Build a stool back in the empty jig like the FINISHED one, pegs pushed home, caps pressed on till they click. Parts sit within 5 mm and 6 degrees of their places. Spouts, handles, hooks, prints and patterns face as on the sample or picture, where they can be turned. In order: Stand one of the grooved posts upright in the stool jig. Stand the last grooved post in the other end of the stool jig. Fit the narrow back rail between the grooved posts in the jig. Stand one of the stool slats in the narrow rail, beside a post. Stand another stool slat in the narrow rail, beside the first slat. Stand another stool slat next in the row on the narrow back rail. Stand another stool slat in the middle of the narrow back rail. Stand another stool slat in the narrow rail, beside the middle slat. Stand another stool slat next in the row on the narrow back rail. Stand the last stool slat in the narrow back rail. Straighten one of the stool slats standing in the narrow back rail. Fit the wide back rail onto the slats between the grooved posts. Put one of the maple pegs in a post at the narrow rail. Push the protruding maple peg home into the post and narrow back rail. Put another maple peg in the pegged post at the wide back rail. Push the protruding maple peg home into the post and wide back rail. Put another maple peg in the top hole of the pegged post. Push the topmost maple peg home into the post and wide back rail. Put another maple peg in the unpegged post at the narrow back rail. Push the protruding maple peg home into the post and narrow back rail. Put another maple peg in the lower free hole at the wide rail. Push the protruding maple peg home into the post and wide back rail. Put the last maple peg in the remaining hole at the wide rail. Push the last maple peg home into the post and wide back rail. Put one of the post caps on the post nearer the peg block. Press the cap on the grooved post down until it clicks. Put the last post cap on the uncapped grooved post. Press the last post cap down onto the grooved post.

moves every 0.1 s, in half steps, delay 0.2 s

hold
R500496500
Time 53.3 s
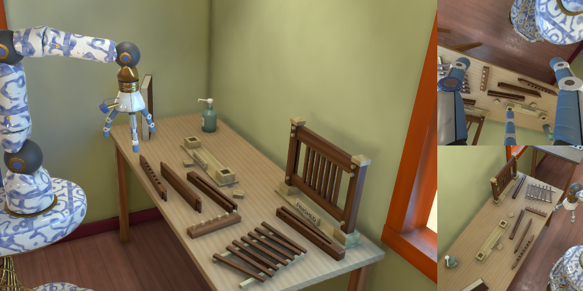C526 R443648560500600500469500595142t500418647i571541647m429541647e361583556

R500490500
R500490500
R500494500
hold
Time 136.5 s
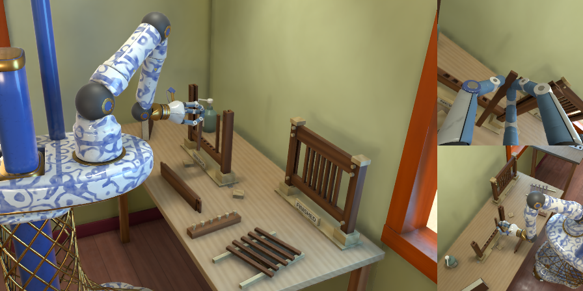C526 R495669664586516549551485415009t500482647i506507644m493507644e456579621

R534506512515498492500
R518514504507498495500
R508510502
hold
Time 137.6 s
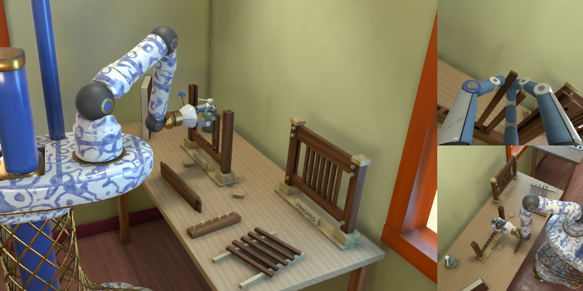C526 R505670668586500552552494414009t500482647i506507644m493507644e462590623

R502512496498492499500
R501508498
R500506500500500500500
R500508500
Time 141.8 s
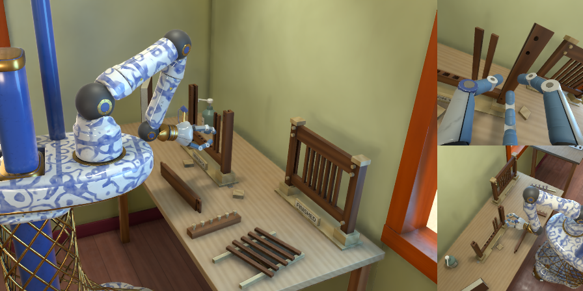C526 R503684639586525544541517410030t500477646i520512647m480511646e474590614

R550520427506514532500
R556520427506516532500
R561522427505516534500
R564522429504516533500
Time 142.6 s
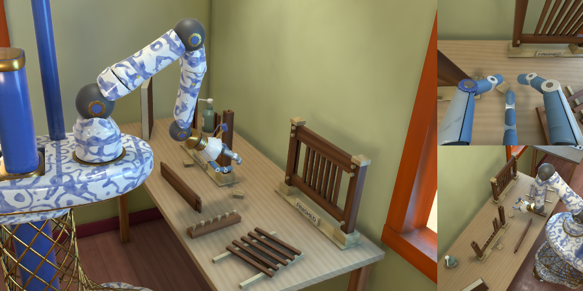C526 R526694606573562529505537407030t500477646i520512647m480511646e485575579

R572524431502518532500
R570524427500520531500
R565522427501520530500
R563524427501520530500
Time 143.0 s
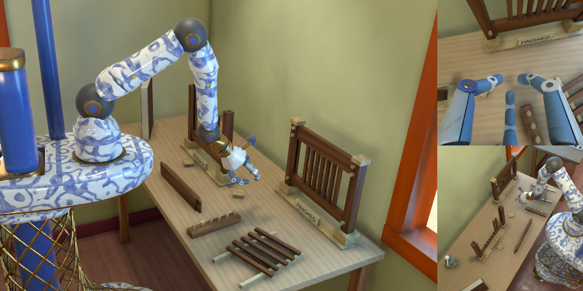C526 R542700590560577521483538409030t500477646i520512647m480511646e487573565

R561524423498520530500
R554526424498520530500
R548526421496520530500
R542526416496520531500
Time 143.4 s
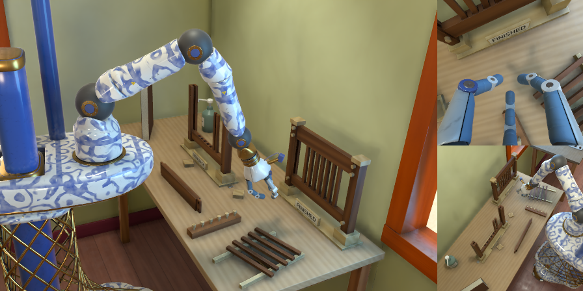C526 R556705573543589514462532413030t500477646i520512647m480511646e490578554

R533526411496520531500e523560476
R524528407494518530500e523568471
R520528407494516530500
R517530417494514526500
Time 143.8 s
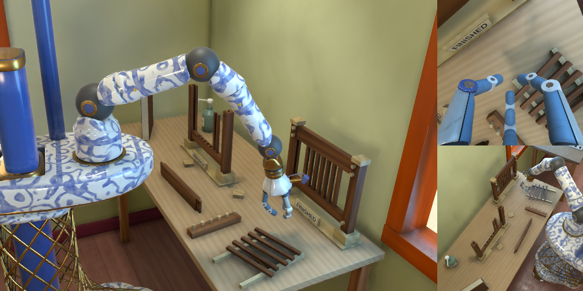C526 R564712555522597507443519420030t500477646i520512647m480511646e496590549

R513530433493512519500
R507526459495508511500
R503520481497504505500
R502510496
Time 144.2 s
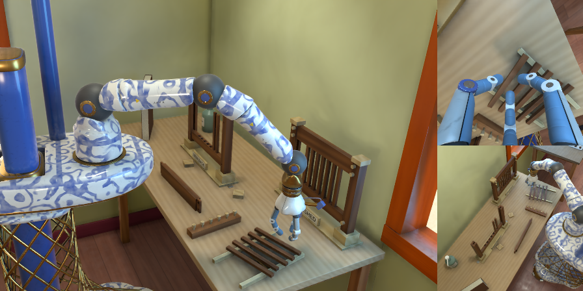C526 R567718536503600502432503426030t500477646i520512647m480511646e500607544

R500504500
hold
hold
hold
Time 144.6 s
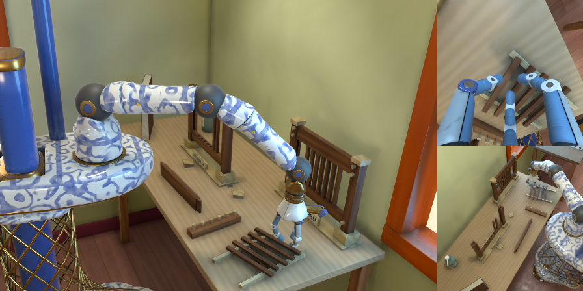C526 R567721534500600501431501428030t500477646i520512647m480511646e501612544

hold
hold
hold
hold
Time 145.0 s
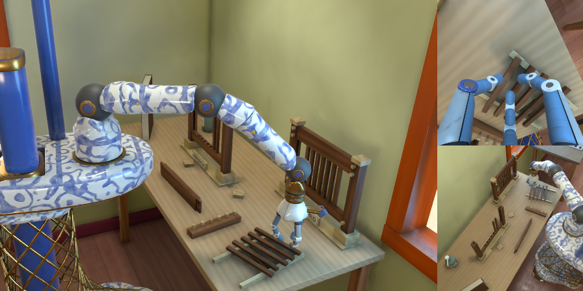C526 R567721534501600500431501427030t500477646i520512647m480511646e501612544

hold
hold
hold
hold
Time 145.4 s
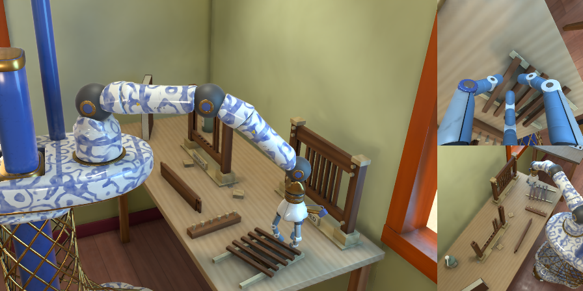C526 R567721534501600500431501427030t500477646i520512647m480511646e501612544

hold
hold
hold
hold
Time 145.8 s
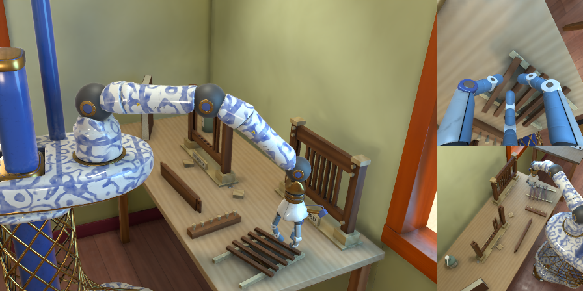C526 R567721534501600500431501427030t500477646i520512647m480511646e501612544

hold
hold
hold
hold
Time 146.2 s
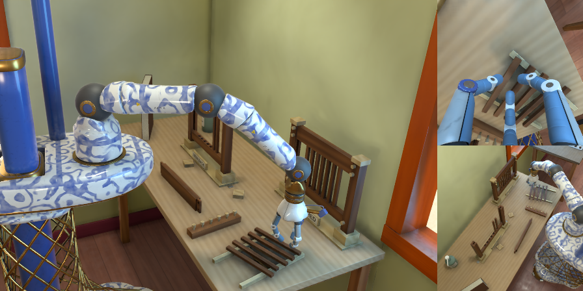C526 R567721534501600500431501427030t500477646i520512647m480511646e501612544

hold
hold
hold
hold
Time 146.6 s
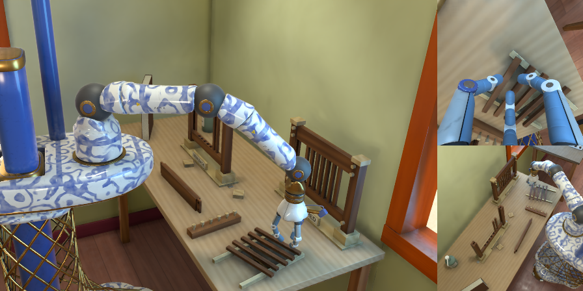C526 R567721534501600500431501427030t500477646i520512647m480511646e501612544

hold
hold
hold
hold
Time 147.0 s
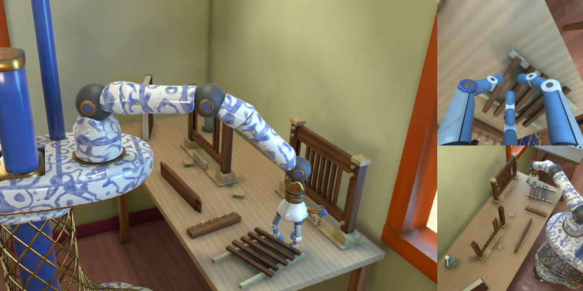C526 R567721534501600500431501427030t500477646i520512647m480511646e501612544

hold
R500508500501500498500
R500518500504500497500
R500524500
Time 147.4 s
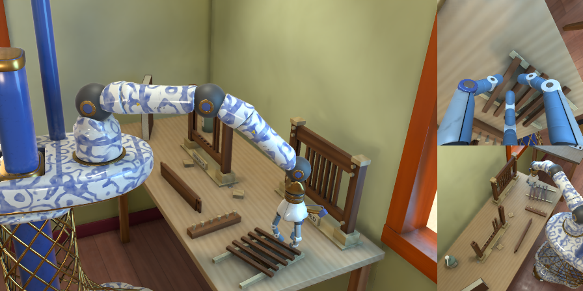C526 R567721534501600500431501427030t500477646i520512647m480511646e501612544

R502526501501500498500
R502524501
R500518500
hold
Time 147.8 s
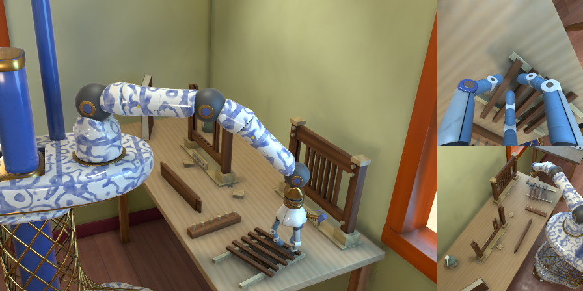C526 R567726534502600502431503428030t500477646i520512647m480511646e501616543

hold
Rt500502500i498499500m502499500
R500500500t500505500i496497500m504498500
hold
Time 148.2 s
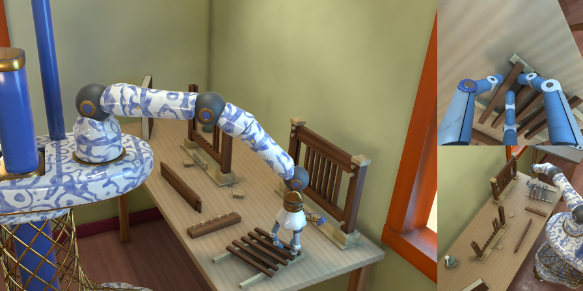C526 R568728534502600502431503428030t500477646i520512647m480511646e501618543

Rt500505500i496497500m504498500
Rt500505500i496497500m504498500
Rt500499500i495497500m504497500
Rt500499500i495497500m499500500
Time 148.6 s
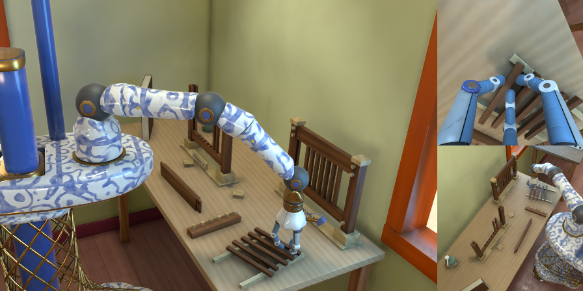C526 R568729534502600502431503428022t500482647i517510647m484510646e501618543

Rt500505498i496497498m503497498
Rt500510496i495496496m506496496
Rt500513495i493494495m510493495
Rt500511495
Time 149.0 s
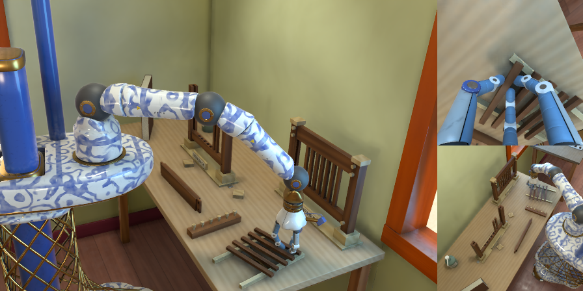C526 R568729534502600502431503428018t500481647i513508647m486509646e501618543

Ri495493496m505493497
Ri497493497m501493498
Ri498492497
hold
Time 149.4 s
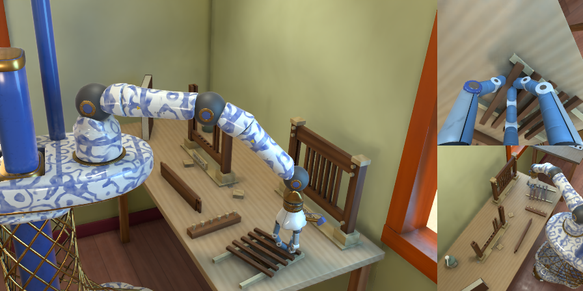C526 R568729534502600502431503428011t500483647i509508645m492508644e501618543

hold
R500490500i499492497m500492498
R500476500
R495462511503496499500i500492498m499492498
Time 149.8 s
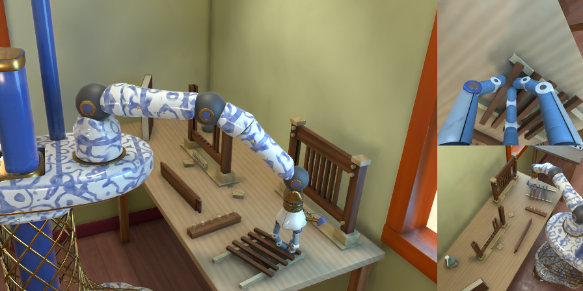C526 R568729534502600502431503428011t500483647i509508645m492508644e501618543

R484456528505490498500
R471454548510482494500i494495497m505495497
R462456568515474492500
R455460581516470490500
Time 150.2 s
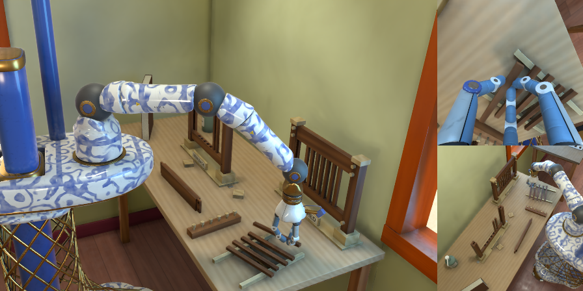C526 R566721537504600504434505425011t500482647i509507644m491507644e500609543

R454464584517468488500e474434480
R451466585516470486500e473442478
R448468586513472482500e471444486
R445468589511476479500e473448496
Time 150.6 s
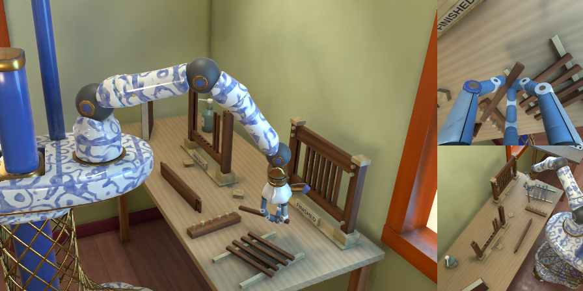C526 R557713554510598516452518414010t500483647i507508644m492508644e495592541

R443468588507480477500e473448505
R441470587505482476500
R441472587504484475500
R439474586502486474500
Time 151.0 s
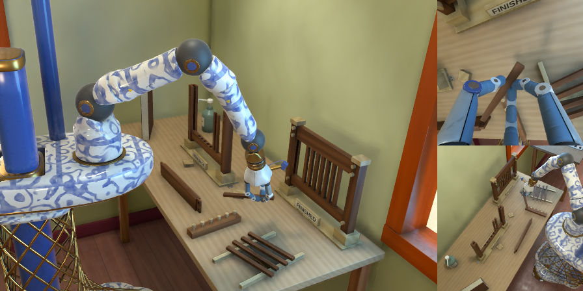C526 R546705573522594525473530409010t500483647i507508644m492508644e489579541

R438474585500488473500
R438474585498490472500
R439476586499492470500
R439476586497492470500
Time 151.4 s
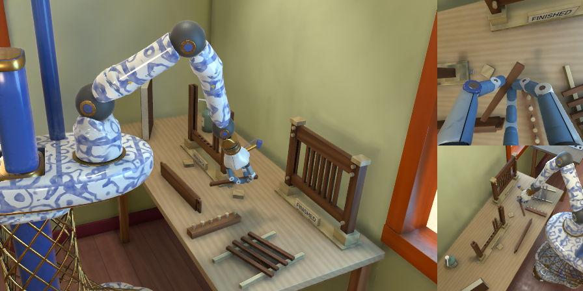C526 R534699593538588529490535407010t500483647i507508644m492508644e485570552

R438476585495494469500
R437476587495496469500
R438476585494496468500e462506613
R438476583494496468500e457512613
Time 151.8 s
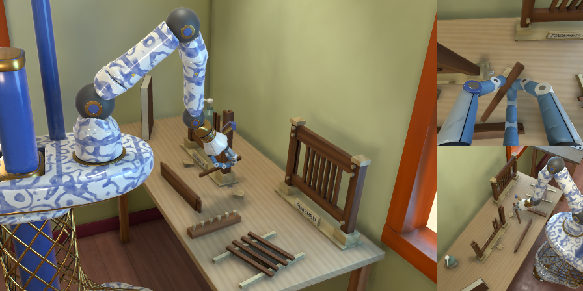C526 R520694612555578529503533406010t500483647i507508644m492508644e480566573

R438476585494496468500
R438478588494496468500
R440476589495496466500
R442476590493494465500
